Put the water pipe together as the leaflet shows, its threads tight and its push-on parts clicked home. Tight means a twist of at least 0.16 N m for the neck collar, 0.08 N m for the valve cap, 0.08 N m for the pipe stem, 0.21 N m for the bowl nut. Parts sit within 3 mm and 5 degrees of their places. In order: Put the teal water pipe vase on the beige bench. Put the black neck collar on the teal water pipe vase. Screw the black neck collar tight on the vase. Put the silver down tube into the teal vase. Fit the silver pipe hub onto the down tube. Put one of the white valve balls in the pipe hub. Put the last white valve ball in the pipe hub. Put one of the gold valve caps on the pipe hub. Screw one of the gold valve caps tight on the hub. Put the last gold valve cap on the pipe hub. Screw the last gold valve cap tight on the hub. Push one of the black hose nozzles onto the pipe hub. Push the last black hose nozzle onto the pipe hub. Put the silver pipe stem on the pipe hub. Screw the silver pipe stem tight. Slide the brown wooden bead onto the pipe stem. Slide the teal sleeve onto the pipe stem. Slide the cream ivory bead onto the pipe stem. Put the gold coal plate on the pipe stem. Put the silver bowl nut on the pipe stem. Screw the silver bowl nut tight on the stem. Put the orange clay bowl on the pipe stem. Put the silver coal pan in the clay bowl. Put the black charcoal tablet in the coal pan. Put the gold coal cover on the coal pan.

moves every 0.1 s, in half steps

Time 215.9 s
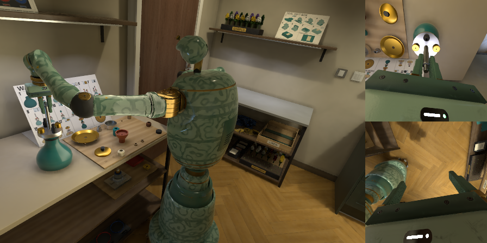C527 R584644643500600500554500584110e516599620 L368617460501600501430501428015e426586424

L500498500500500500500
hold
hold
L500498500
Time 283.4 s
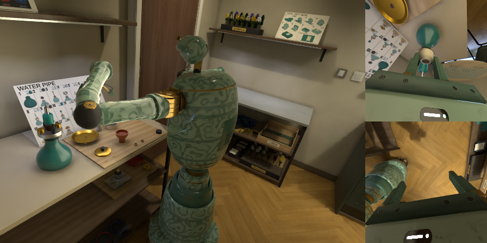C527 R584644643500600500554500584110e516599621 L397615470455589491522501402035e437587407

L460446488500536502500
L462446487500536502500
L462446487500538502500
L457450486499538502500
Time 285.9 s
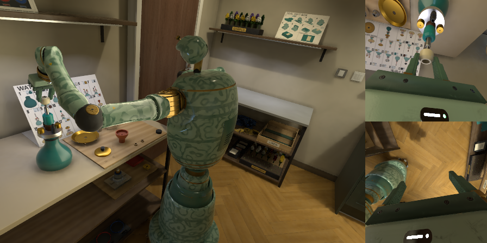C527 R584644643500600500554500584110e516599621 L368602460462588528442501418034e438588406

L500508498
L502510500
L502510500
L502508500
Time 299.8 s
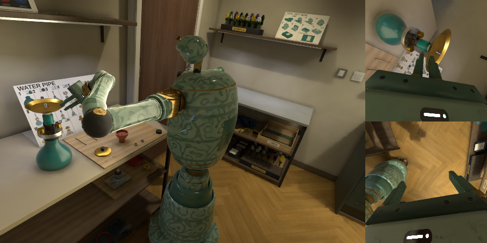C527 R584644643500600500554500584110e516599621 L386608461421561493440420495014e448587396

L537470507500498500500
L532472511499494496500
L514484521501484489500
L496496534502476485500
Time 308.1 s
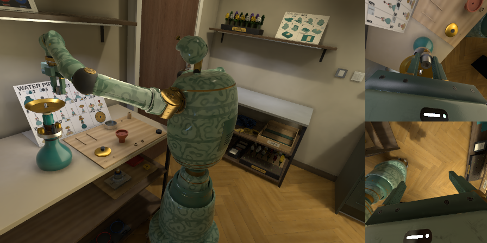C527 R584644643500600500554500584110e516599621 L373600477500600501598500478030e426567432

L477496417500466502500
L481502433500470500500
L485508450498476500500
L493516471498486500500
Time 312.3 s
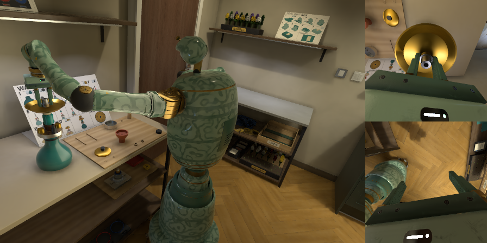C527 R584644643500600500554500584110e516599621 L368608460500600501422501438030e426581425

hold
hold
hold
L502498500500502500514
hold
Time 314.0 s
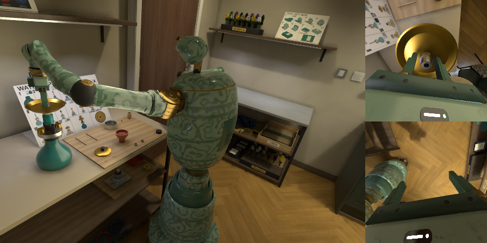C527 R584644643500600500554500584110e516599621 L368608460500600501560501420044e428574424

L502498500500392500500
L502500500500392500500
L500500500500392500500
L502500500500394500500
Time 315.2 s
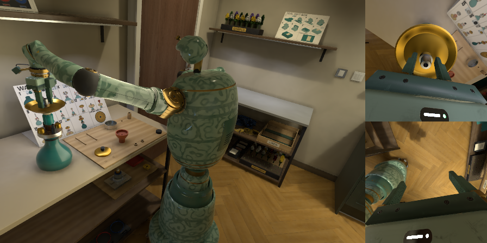C527 R584644643500600500554500584110e516599621 L368608460500600501500499600044e430565424

L500498498500392500500e498504500
L502498500500392502500
L502500500500400502500e501502496
L502498500500436500500
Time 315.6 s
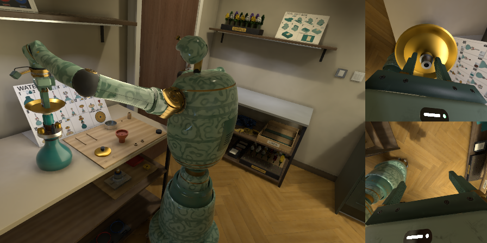C527 R584644643500600500554500584110e516599621 L368608460500600501429499570044e430565424

hold
L500500500
L500500498500500500460
L500498498500500500460
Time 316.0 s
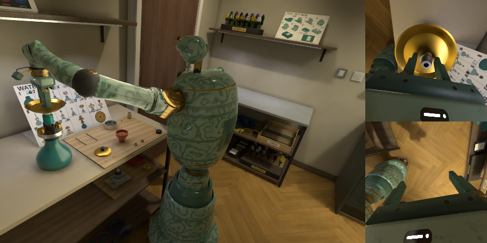C527 R584644643500600500554500584110e516599621 L368608460500600501422500562031e430565424

L502498500500500500469
hold
L502498500500504500500
L502498500500516500500
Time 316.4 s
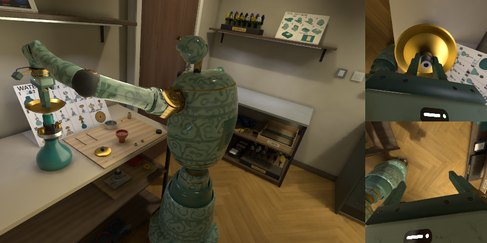C527 R584644643500600500554500584110e516599621 L368608460500600501424499565031e430565424

L502498500500534500500
L502498500500564500500
L502498500500588500500
L500498500500598500500
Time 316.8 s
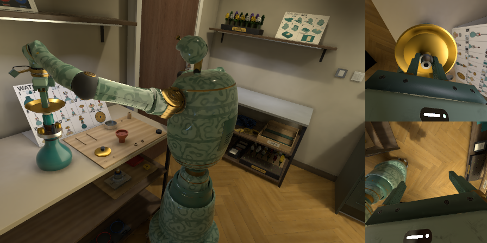C527 R584644643500600500554500584110e516599621 L368608460500600501467499594031e430568423

L500498500500602500500
L500498500500602500500
L502498500500600500500
L502498500500600502500
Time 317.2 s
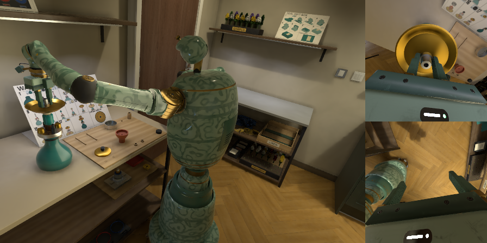C527 R584644643500600500554500584110e516599621 L368608460500600501543499590031e429571424

L500498500500602500500
L500498500500602500500
L500498502500600500500
L502498500500602500500
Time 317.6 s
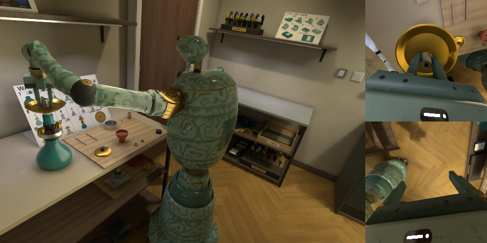C527 R584644643500600500554500584110e516599621 L368609460500600501594499534031e428575424

L502498500500602500500
L500498500500600500500
L500496502500602500500
L502496501500602502500
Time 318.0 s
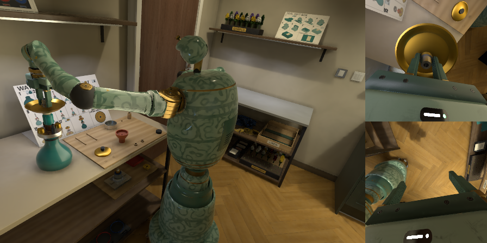C527 R584644643500600500554500584110e516599621 L368609460500600501591500458031e427578425

L502496501500600502500
L500496500500600500500
L500496502500602500500e500506502
L502496501500602502500
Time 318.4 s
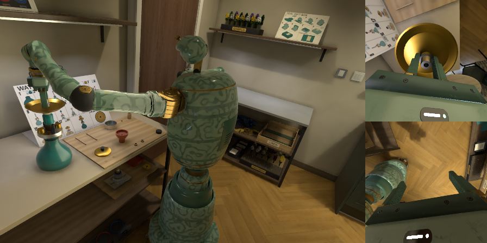C527 R584644643500600500554500584110e516599621 L368609460500600501535501406031e426580425

L502496500500602502500e500500498
L502496500500600500500
L502496500500600500500e500496500
L502496500500602500500e500492500
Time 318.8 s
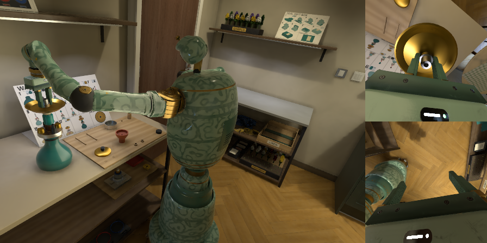C527 R584644643500600500554500584110e516599621 L368609460500600501460501408031e426581425

L502496500500602500500
L502496500500602500500e502504500
L502496500500594500500
L502496500500560502500
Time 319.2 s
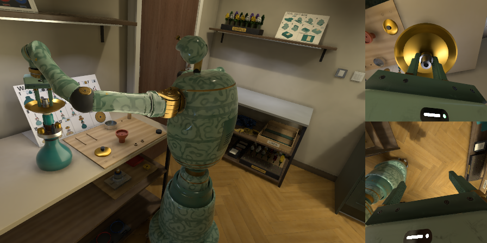C527 R584644643500600500554500584110e516599621 L368609460500600501410501457031e426581425

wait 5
L502494500
hold
hold
L502494500500500500513
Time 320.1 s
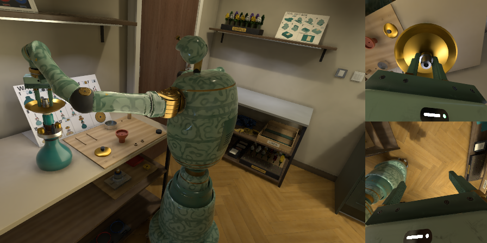C527 R584644643500600500554500584110e516599621 L368609460500600501408501460031e426582425

hold
hold
L500500500
L500500500500476500500
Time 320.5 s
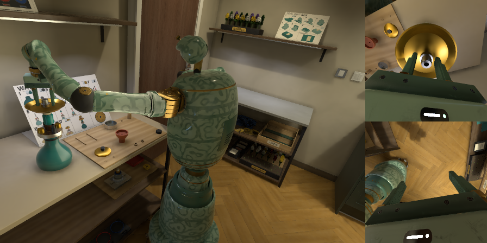C527 R584644643500600500554500584110e516599621 L368608460500600502408501460044e426582426

L502498500500434500500
L502498500500406500500
L502498500500398500500
L501498498500396500500
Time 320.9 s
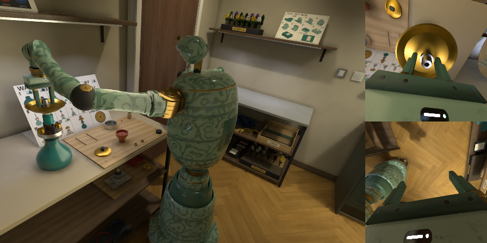C527 R584644643500600500554500584110e516599621 L368608460500600501449501414044e427579425

L500498498500396500500
L500500500500396500500
L502500500500396500500
L502498500500396500500
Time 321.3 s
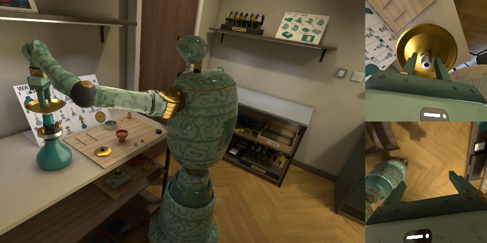C527 R584644643500600500554500584110e516599621 L368608460500600501526501403044e427576424

L502498500500396500500
L502498500500396500500
L502498500500396500500e508478498
L500498500500398500500
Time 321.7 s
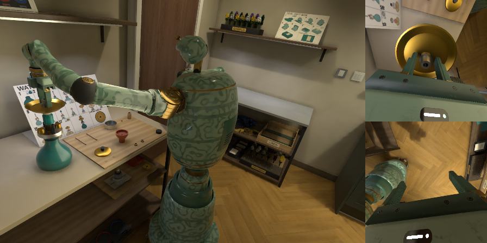C527 R584644643500600500554500584110e516599621 L368608460500600501587500451044e429572424

L500498500500396500500
L502498500500396500500
L501498498500396500500
L502498500500398500500
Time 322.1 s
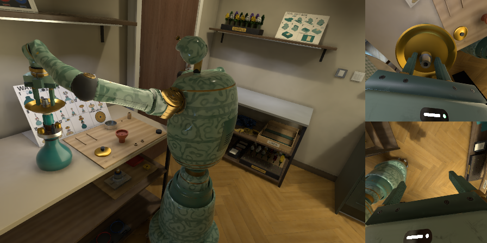C527 R584644643500600500554500584110e516599621 L368608460500600501596500529044e429569424

L502498500500396500500
L502500500500398500500
L500500500500396500500
L500498500500396500500
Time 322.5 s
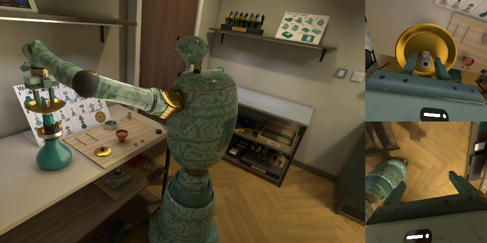C527 R584644643500600500554500584110e516599621 L368608460500600501547499588044e430566424

L502498500500396500500e501502498
L502498500500396500500
L500500498500396500500e502498500
L500498500500396502500
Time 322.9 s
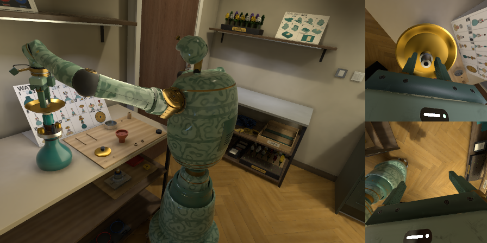C527 R584644643500600500554500584110e516599621 L368608460500600501469499595044e430565424

L502500500500396500500e501502498
L502498500500420500500
L500500498500462500500
hold
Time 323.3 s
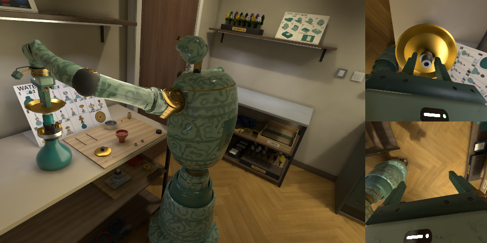C527 R584644643500600500554500584110e516599621 L368608460500600501423500564044e430565424

L502498500
L502498500500502500460
L500498500500500500460
L500500500500500500460
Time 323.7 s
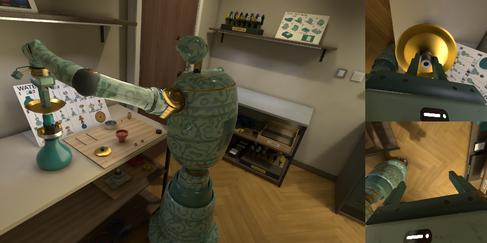C527 R584644643500600500554500584110e516599621 L368608460500600501423500564031e430565424

L502500500500500500490
L502500500500508502490
L502500500502524501490
L502500500502550500500
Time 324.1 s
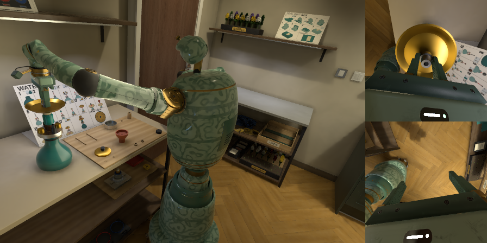C527 R584644643500600500554500584110e516599621 L368608460500600501428499570031e430565424

L502500500500578500500
L500498500500596500500
L500498500500600500500
L502498500500600500500
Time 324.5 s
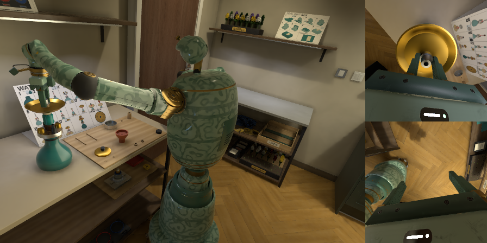C527 R584644643500600500554500584110e516599621 L368608460500600501488499599031e429568424

L502498500500602500500
L500498500502602500500
L500498502502602500500
L502498501500600500500
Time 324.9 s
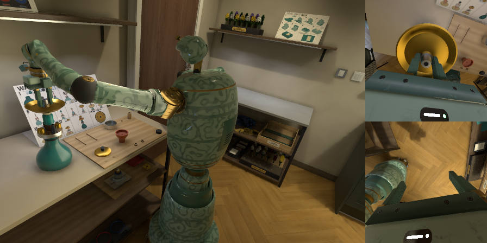C527 R584644643500600500554500584110e516599621 L368608460500600501561499579031e428572424

L502498501500600500500
L502498501502602500500
L502498501500602500500
L502498501500602500500
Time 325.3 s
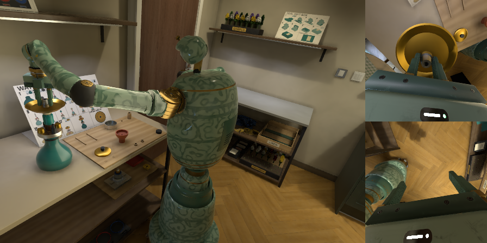C527 R584644643500600500554500584110e516599621 L368608460500600501599500513031e428575424

L502498501500600500500
L502496501500602500500
L502496501500602500500
L502496501500600500500
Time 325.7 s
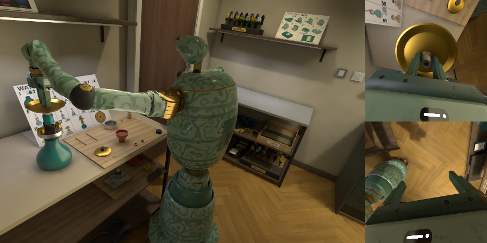C527 R584644643500600500554500584110e516599621 L368608460500600501580501440031e427579424

L502496501500602500500
L502496501500602500500e499500502
L502496501500602500500
L502496501500602500500e502500500
